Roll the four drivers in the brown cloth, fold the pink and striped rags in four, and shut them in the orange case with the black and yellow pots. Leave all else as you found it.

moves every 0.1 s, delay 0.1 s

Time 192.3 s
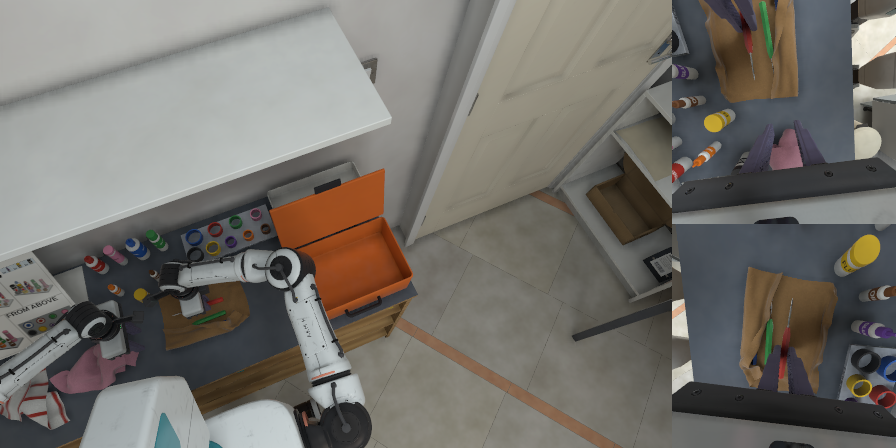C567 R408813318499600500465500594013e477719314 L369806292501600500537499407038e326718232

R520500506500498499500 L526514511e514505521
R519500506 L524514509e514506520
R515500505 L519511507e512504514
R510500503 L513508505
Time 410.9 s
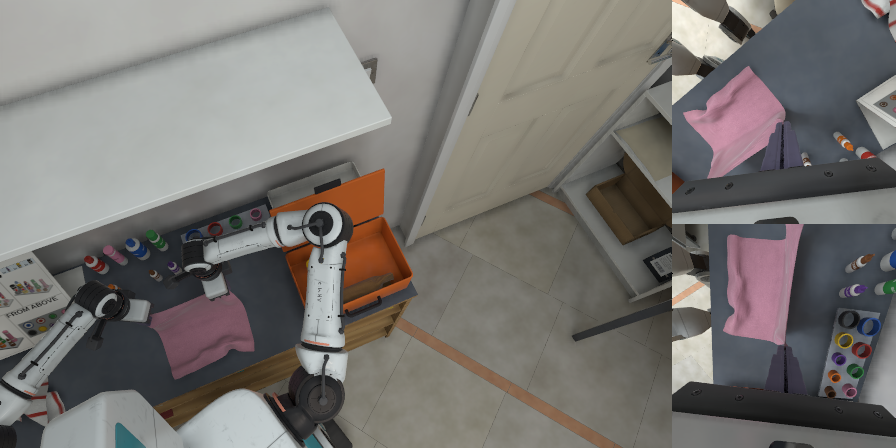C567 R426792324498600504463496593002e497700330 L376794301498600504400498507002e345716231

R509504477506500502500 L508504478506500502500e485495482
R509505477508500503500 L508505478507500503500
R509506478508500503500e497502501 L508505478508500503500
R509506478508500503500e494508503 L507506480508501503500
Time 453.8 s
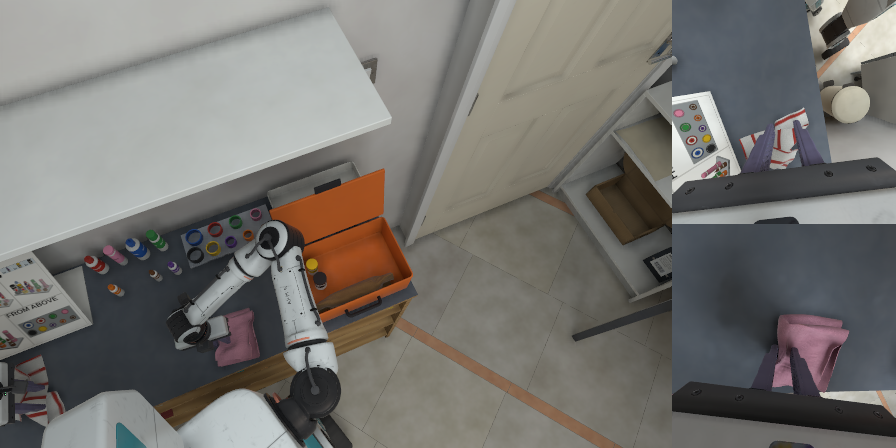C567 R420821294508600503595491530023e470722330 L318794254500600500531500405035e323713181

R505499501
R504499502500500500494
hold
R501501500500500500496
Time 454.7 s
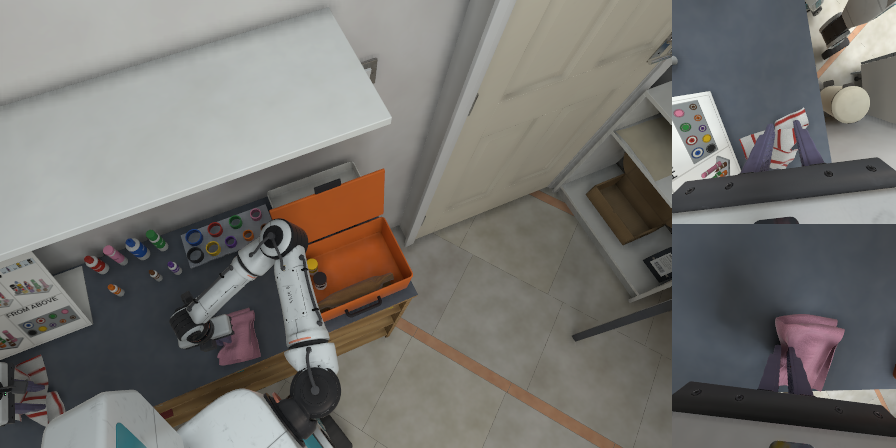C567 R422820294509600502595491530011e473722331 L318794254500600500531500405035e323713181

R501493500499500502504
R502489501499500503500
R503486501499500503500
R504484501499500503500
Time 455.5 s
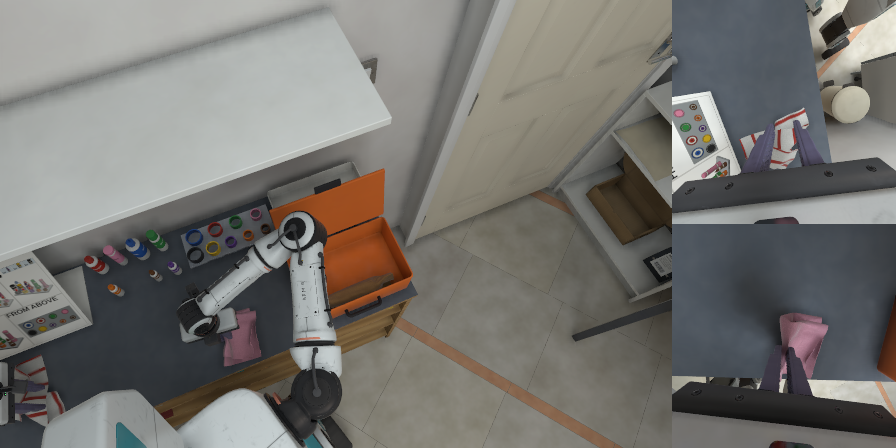C567 R425808296501600501595498530011e483716333 L318794254500600500531500405035e323713181

R511473506499498500500e521486499
R510472507499495500500e521486498
R510471508499492500500
R510472508500490500500
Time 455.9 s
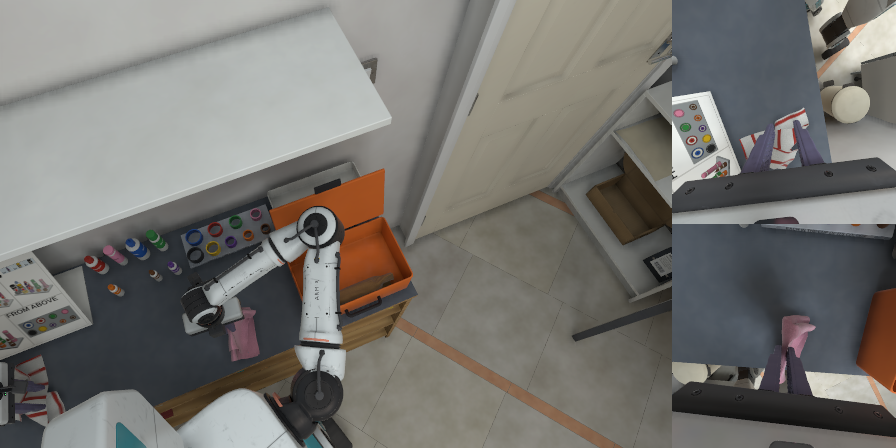C567 R430796299500600500594500535011e493710333 L318794254500600500531500405035e323713181

R508477507500491500500
R505484505500493500500
R502492503
hold
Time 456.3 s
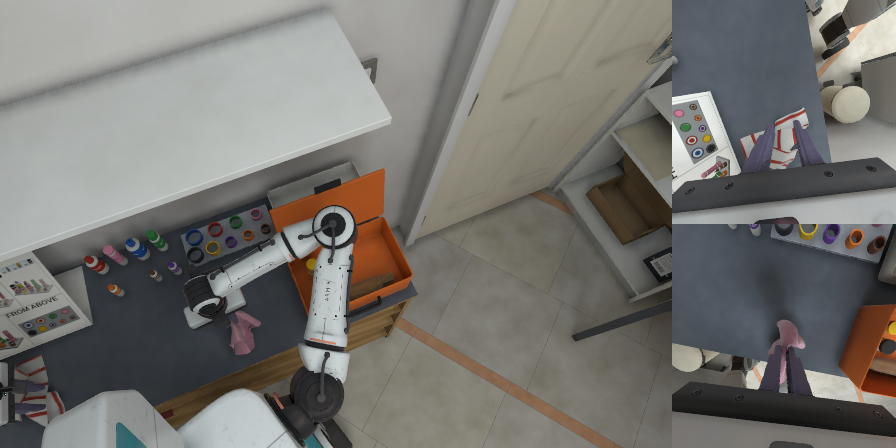C567 R433787301499600500589501546011e500706331 L318794254500600500531500405035e323713181

R500500500
R500500500
hold
hold
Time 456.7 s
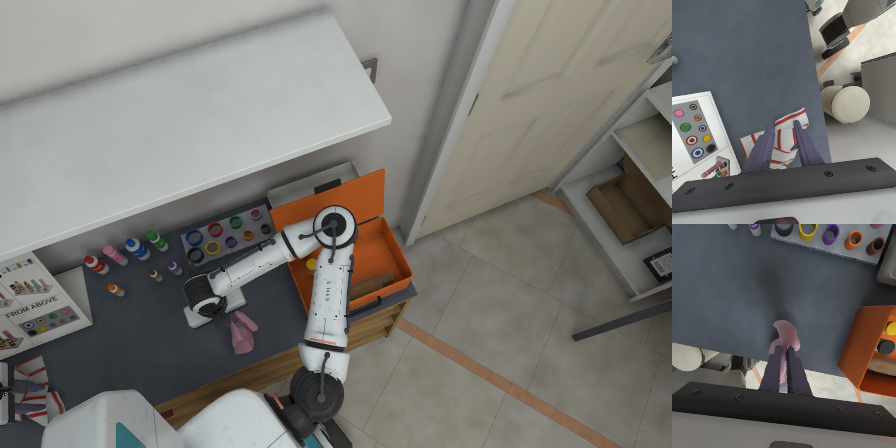C567 R433787301500600500589500546011e501706331 L318794254500600500531500405035e323713181

hold
hold
hold
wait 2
R500492500501500500500
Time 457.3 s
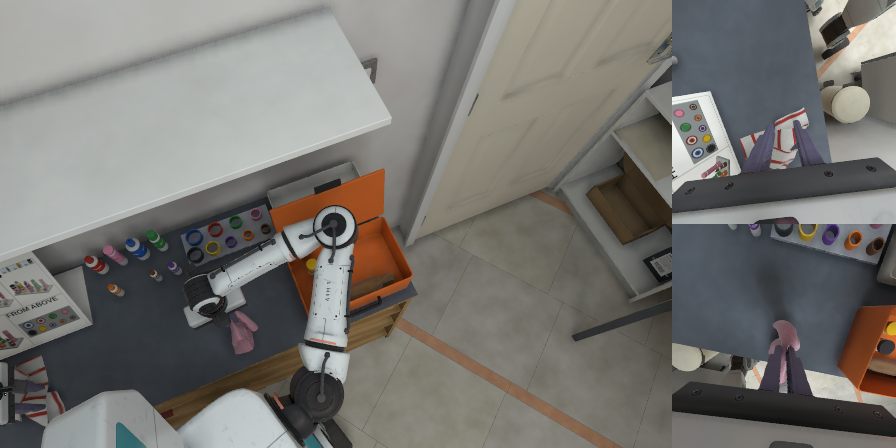C567 R433787301500600500589500546011e501706331 L318794254500600500531500405035e323713181

R501483500
R502475500502501501500
R504470501502502501500
R505469502502502501500
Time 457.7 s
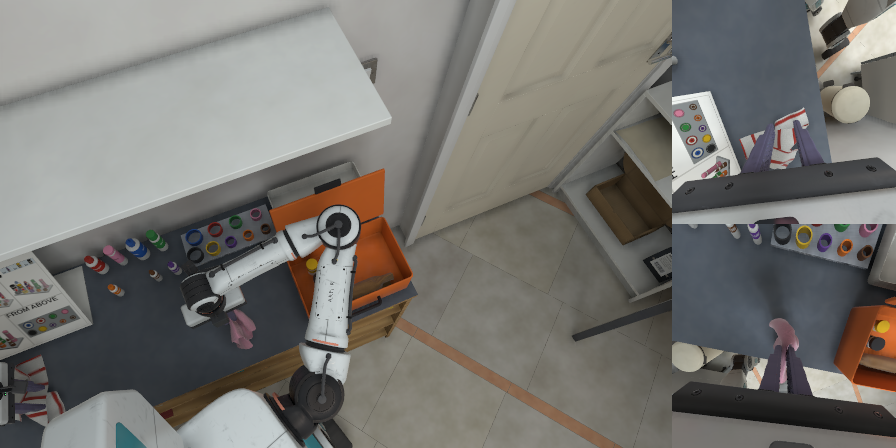C567 R433778302499600502589500545011e502704331 L318794254500600500531500405035e323713181

R506471502502502501500e510486494
R508473503502502501500
R511474505502501500500
R515475507502501500500
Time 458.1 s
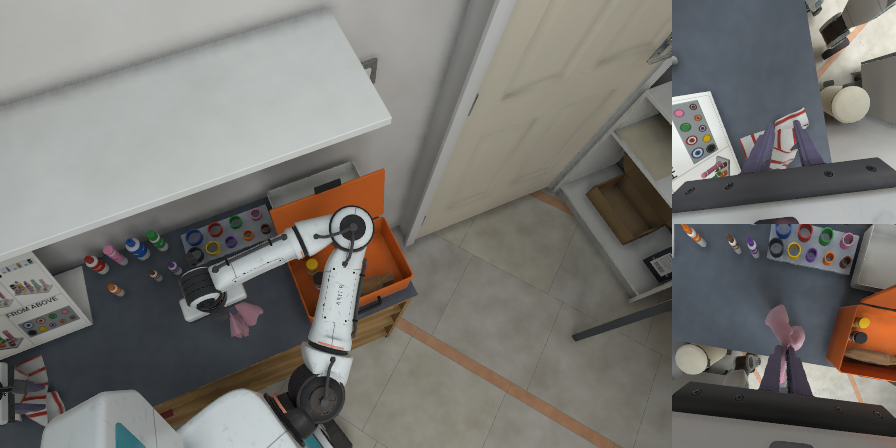C567 R437766303497600505591501542011e507698328 L318794254500600500531500405035e323713181

R518476508502501500500
R521477510502502501500
R523479511
R520485510501501500500
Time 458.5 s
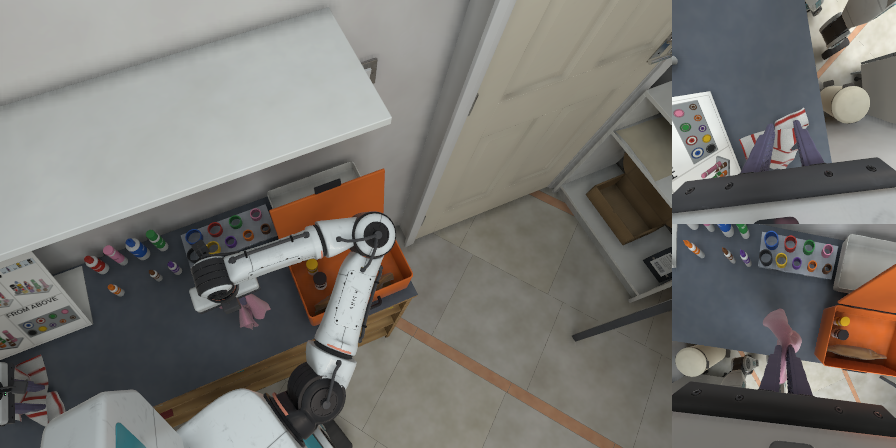C567 R445755307495600508592501540011e517698325 L318794254500600500531500405035e323713181

R514490507
R507495503
hold
hold
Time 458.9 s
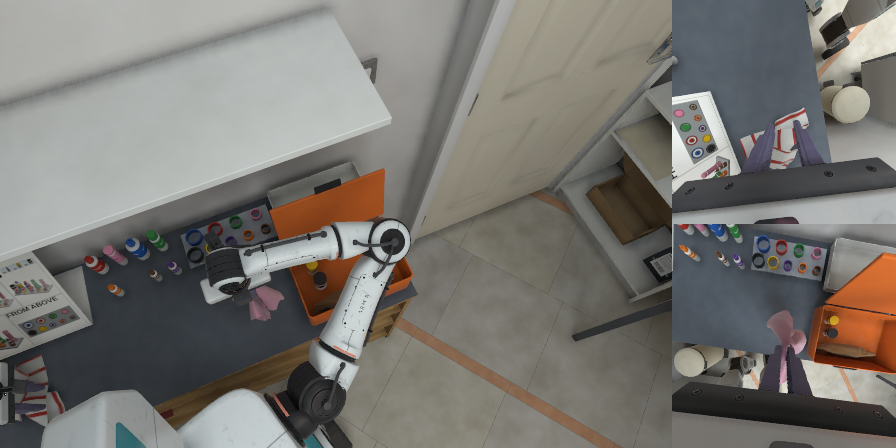C567 R450752309496600509592500540011e524700323 L318794254500600500531500405035e323713181

hold
hold
hold
hold
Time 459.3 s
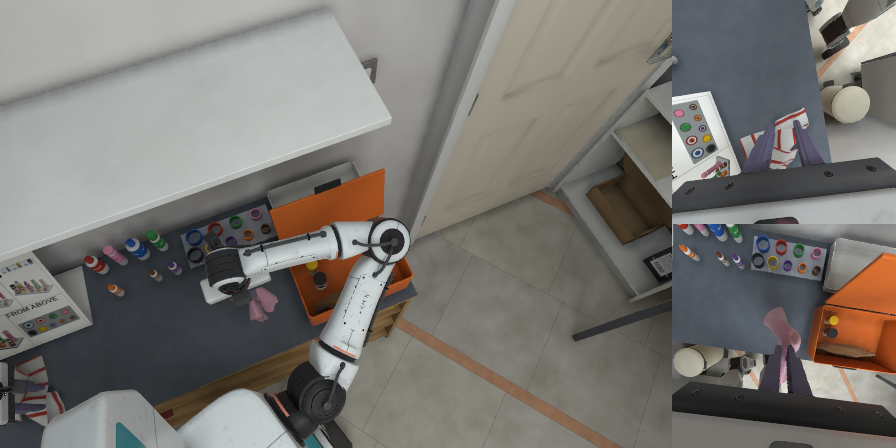C567 R450752309496600509592500540011e523700323 L318794254500600500531500405035e323713181

hold
hold
hold
hold
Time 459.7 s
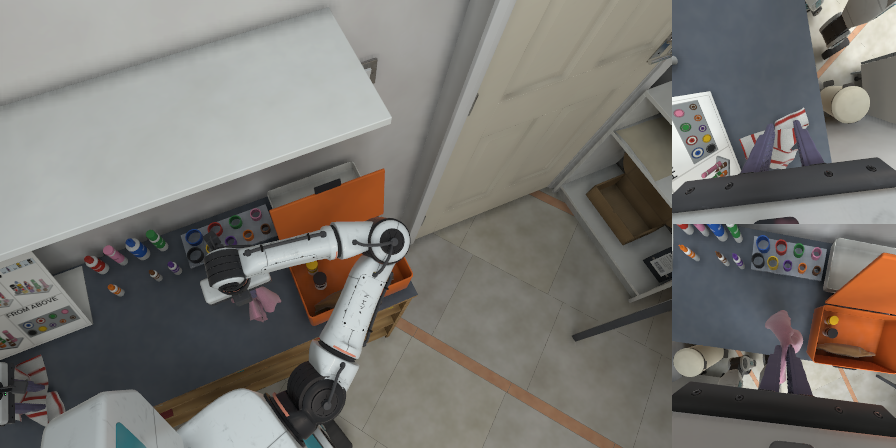C567 R450752309496600509592500540011e523700323 L318794254500600500531500405035e323713181

hold
hold
hold
hold
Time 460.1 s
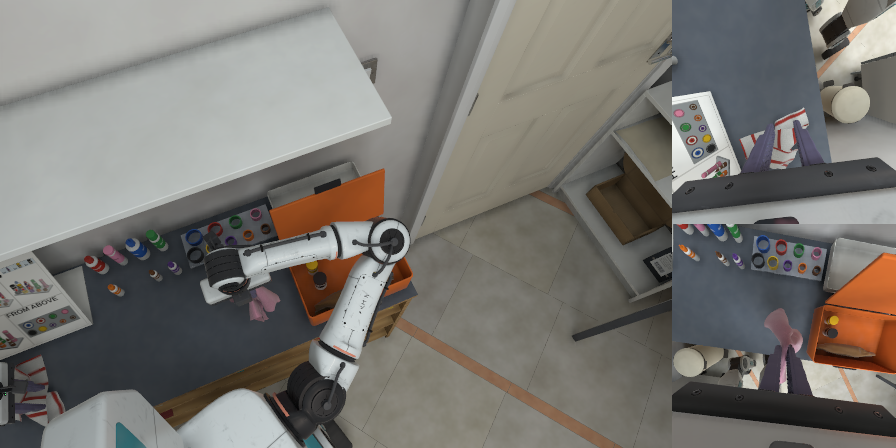C567 R450752309496600509592500540011e523700323 L318794254500600500531500405035e323713181

hold
hold
hold
hold
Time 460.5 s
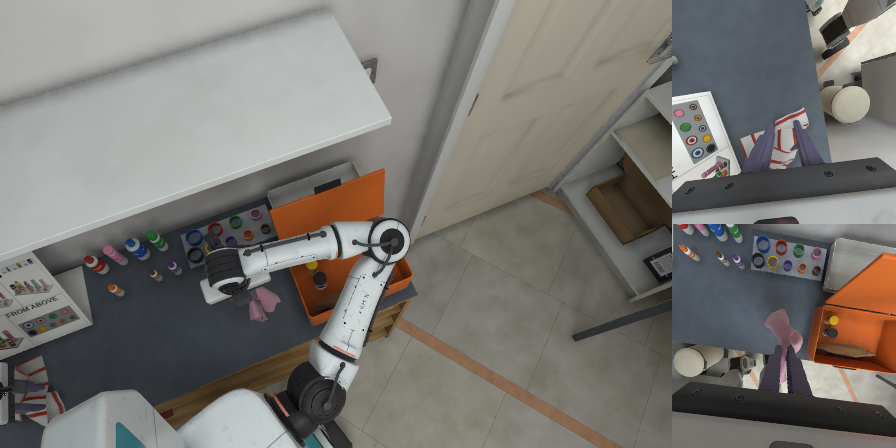C567 R450752309496600509592500540011e523700323 L318794254500600500531500405035e323713181

hold
hold
hold
hold
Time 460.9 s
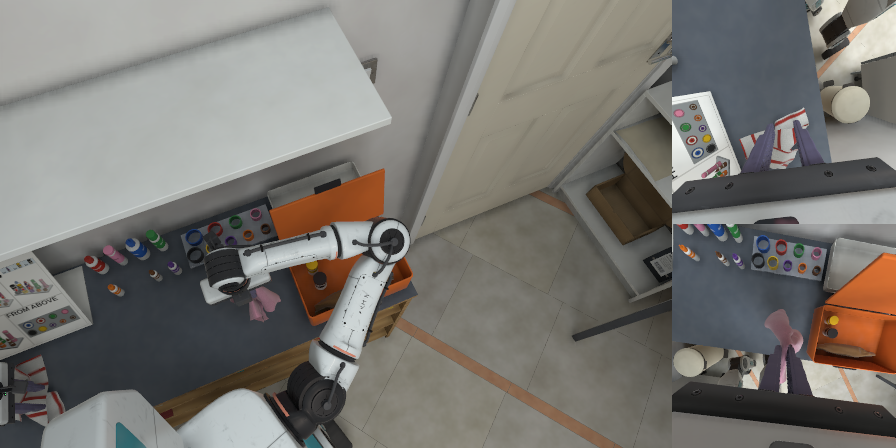C567 R450752309496600509592500540011e523700323 L318794254500600500531500405035e323713181

hold
hold
hold
hold
